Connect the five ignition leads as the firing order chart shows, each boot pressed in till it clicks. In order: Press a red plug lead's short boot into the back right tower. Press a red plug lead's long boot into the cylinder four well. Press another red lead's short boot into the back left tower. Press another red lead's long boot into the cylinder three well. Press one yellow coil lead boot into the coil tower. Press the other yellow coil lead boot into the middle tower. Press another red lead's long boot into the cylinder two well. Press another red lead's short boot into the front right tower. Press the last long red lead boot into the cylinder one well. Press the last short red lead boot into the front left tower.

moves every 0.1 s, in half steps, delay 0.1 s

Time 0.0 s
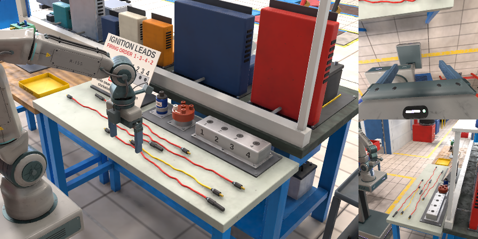C530 R459669508500600500570500428110e378585484

hold
B502500503
B506500512
B513500525
B520501539
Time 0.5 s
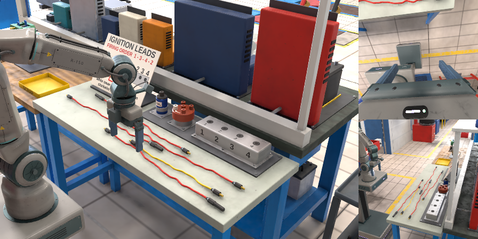C530 R460669511500600500571500429110e379585484

R501500503 B526501551
B531502560
B536502568
R501500503 B539503575
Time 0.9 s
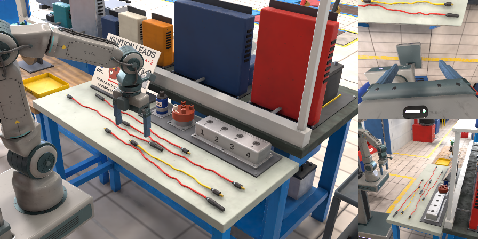C530 R463669532500600500581500441110e386585493

B542503579
B543503582
B544503581
B542503581
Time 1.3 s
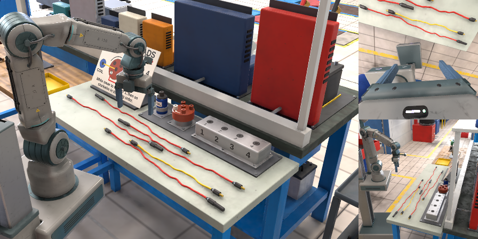C530 R461669564500600500592500460110e395585508

B541503577
B537503571
B534502563
B529502553
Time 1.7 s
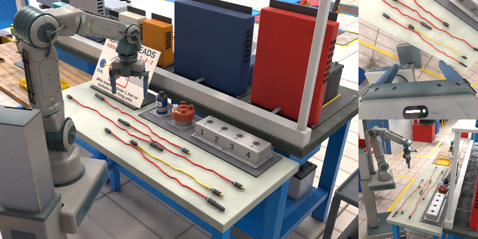C530 R453669595500600500598500481110e400585526

R499500497 B523501543
B517501532
B510501519
hold
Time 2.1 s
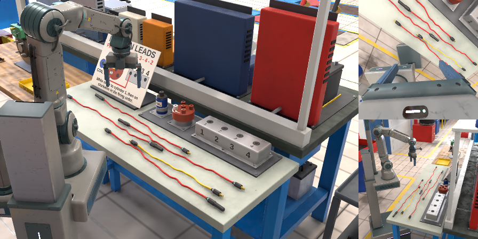C530 R446669609500600500600500493110e402585537

R501500498
hold
hold
R502500501
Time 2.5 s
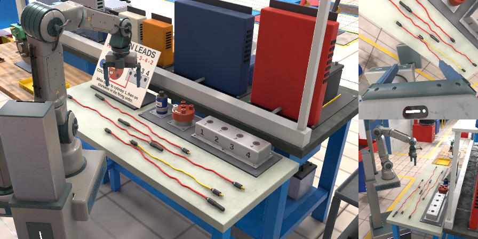C530 R446670610500600500600500493110e402585538

hold
hold
hold
R513508506
R528520512497500498500
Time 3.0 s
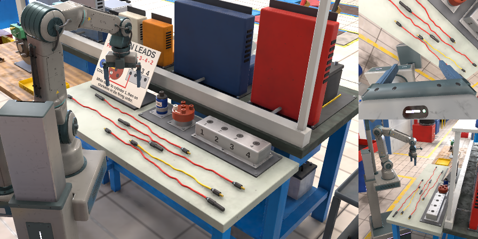C530 R446669610500600500600500493110e402585538

R554540520487492494500
R577556526478482490500
R597572528469472486500
R607582524462468484475
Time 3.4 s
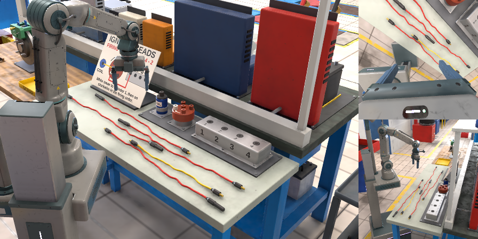C530 R456677613504600492600496499110e402585555

R610588517460464485500
R608592513461462486460
R603598505461462486469
R597604500460462487472
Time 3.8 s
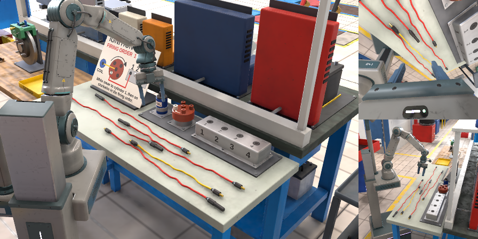C530 R478694617518593469596490525065e407594590

R587608496460460487500
R575612493461460490500
R558610489465462491500
R544600489471468493500
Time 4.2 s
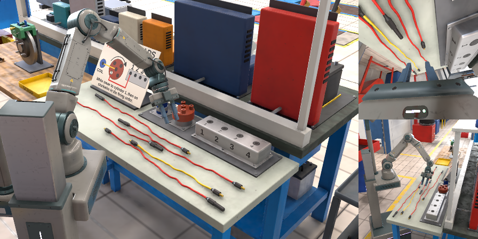C530 R495716616535580451585494552037e415612615

R524576492482480495500
R512550496492490497500
R504524498
R501508498
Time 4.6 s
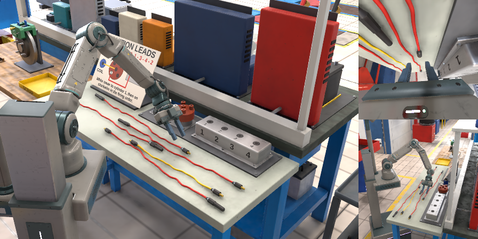C530 R502733614546571446576500565037e418627627

hold
hold
hold
R503506499
R507516497
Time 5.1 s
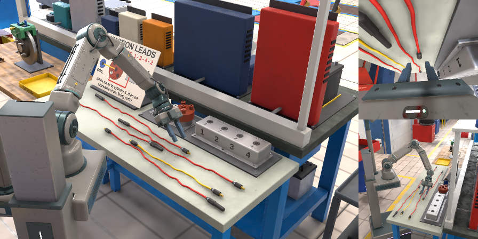C530 R502734614546571447576500566037e418627627

R514528493500498500500
R520538489
R523542484500498500500
R523538480
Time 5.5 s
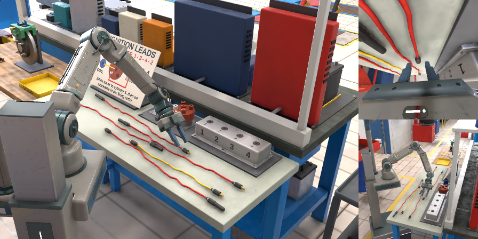C530 R505740612546571447575500566037e420631629

R517528482
R511518488
R506508495
hold
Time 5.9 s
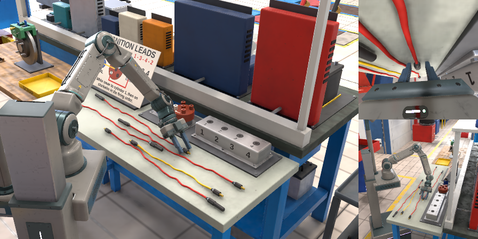C530 R508745609547571447575500566037e424636631

hold
R500500500500500500464
hold
hold
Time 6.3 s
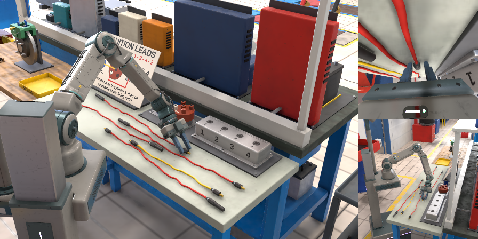C530 R508745609546571447575500566019e425636631

hold
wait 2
R499484497
R496466495502500501500e488472489
R488442489509502504500
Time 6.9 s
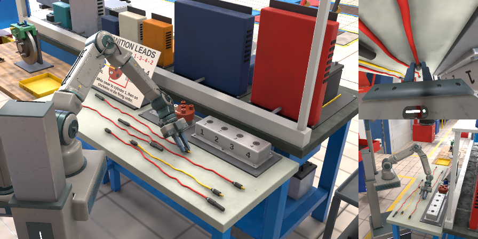C530 R508743609547571447575500566018e424636630

R477426484522508507500
R473416486537514513500
R471418497550520519500
R475424519553520522500
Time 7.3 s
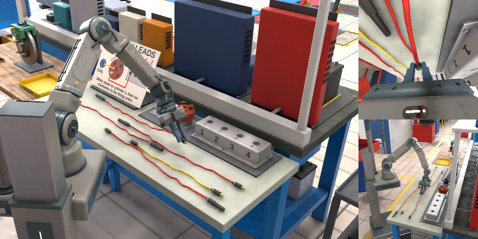C530 R504728607539583459579493561018e423618618

R483430539553520522500
R491438559553520522500
R499446572553520522500
R506454584553518522500
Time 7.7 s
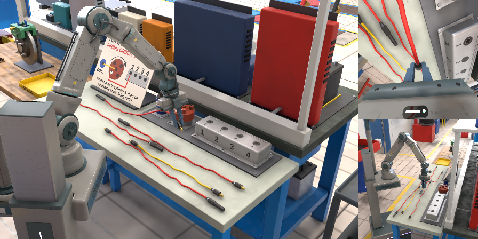C530 R500715616522597488589486544018e428601594

R510462589554518520500
R515468592556520521500
R518474594556520521500
R521478597554518520500
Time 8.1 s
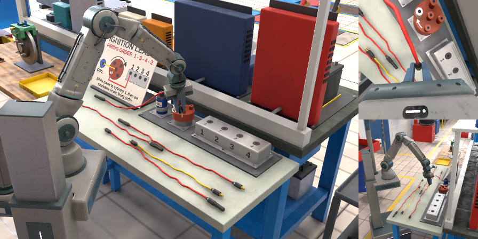C530 R503707633508597522596486526018e435599584

R524482596554518520500
R527488598556520521500
R533496600557520519500
R537508598546516517500
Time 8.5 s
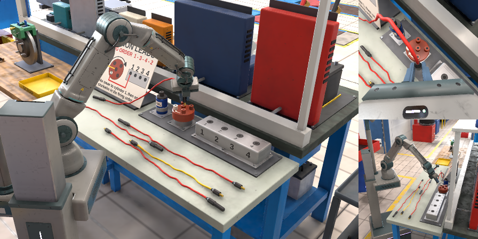C530 R507704653501583555599493508018e446603580

R539520589531512511500
R531528565518506505500e544550525
R521528541e527538521
R510518517
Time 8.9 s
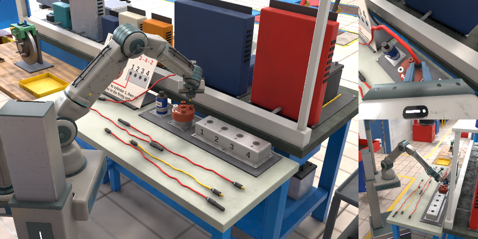C530 R514708668500571570600499501018e458614581

hold
hold
hold
hold
R500508500
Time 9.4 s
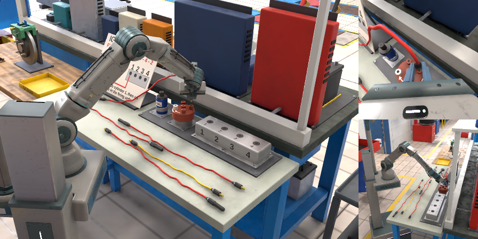C530 R515710669500571571600499501018e460616582

R500514500
R500520500
R501524498
R501524498
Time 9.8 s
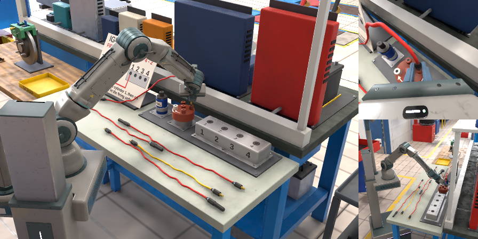C530 R515712669500571571600499501018e461618582

R500518500
R500510500
hold
hold
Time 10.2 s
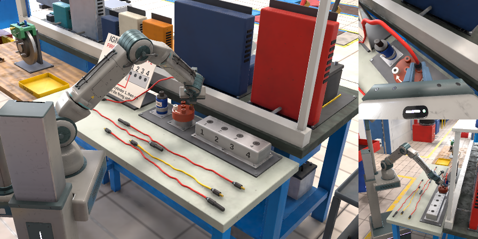C530 R515715669500571571600499501018e463619582

hold
R500514500
R500524500
R500530500
R500532500499500502500
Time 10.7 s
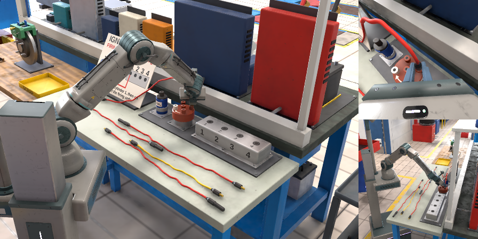C530 R515717669500570571600499501018e464620582

R499532502
hold
hold
R499510502
